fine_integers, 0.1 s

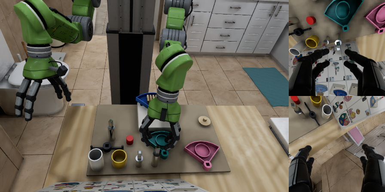R 556 -266 1052, 34 -5 -94, 82 -47 32, 126, tips 18 -74 147, 18 74 147, -18 74 147, -18 -74 147. L 645 76 984, 28 -8 -96, 27 96 -1, 39, tips 18 27 147, 18 -28 147, -18 -27 146, -18 28 147. Base. Camera 985 -21 1497, -72 9 -68, 6 100 7
55644,-26607,105192,24846,14845,4004,12610,1842,-7387,14666,1842,7368,14672,-1842,7368,14672,-1842,-7369,14671,64533,7637,98413,3872,28179,-660,3919,1805,2750,14675,1842,-2769,14663,-1842,-2739,14646,-1842,2776,14679,0,0,0

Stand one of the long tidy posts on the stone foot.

55601,-26606,105215,24847,14846,4012,12610,1842,-7381,14669,1842,7362,14675,-1842,7362,14675,-1843,-7362,14675,65727,7549,98009,4014,28041,-596,3970,1807,2769,14681,1842,-2806,14670,-1842,-2761,14655,-1842,2831,14668,9,-1,-1
